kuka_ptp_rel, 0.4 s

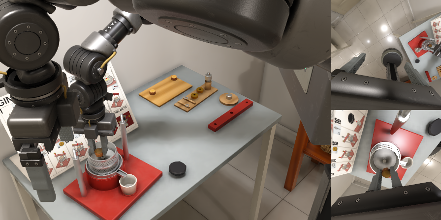R joints 80 6 -114 59 -63 4 63, 594 -124 156, 0 0 -100, -99 12 0, 24. L joints 131 29 -128 95 -72 34 150, 547 283 518, 0 0 -100, 0 -100 0, 110. Torso joints 938. Base. Camera 375 672 909, 2 -79 -61, -100 -1 -2

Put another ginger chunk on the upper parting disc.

R: PTP_REL {A1 -0.74, A2 -0.34, A3 -0.31, A4 -1.17, A5 0.56, A6 0.04, A7 -0.61}
R: GRIP(19.8)
